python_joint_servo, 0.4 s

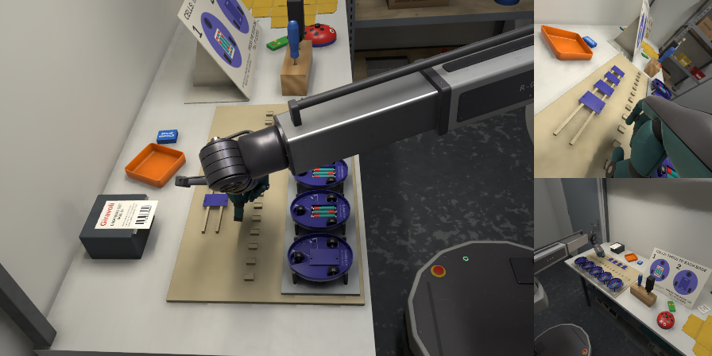R joints -19 84 228 -31 -98 113, 720 134 62, 0 5 -100, -7 -100 -5, 21, tips 16 20 105, 16 76 105, 6 36 87, -8 32 79, -18 32 70. Torso joints 689. Base. Camera 546 790 778, 13 -71 -69, -99 -8 -10
arm.servo_j([-0.339, 1.470, 0.228, -0.544, -1.715, 1.965])
arm.gripper.move(0.021)
arm.move_thumb(0.016, 0.020, 0.105)
arm.move_index(0.016, 0.076, 0.105)
arm.move_middle(0.006, 0.036, 0.087)
arm.move_ring(-0.008, 0.032, 0.079)
arm.move_little(-0.018, 0.032, 0.070)
torso.move(0.689)
base.move(0.000, 0.000, 0.000)

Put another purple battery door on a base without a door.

arm.servo_j([-0.268, 1.446, 0.268, -0.609, -1.647, 1.884])
arm.move_thumb(0.016, 0.019, 0.105)
arm.move_middle(0.006, 0.036, 0.086)
arm.move_ring(-0.009, 0.032, 0.078)
arm.move_little(-0.017, 0.032, 0.070)
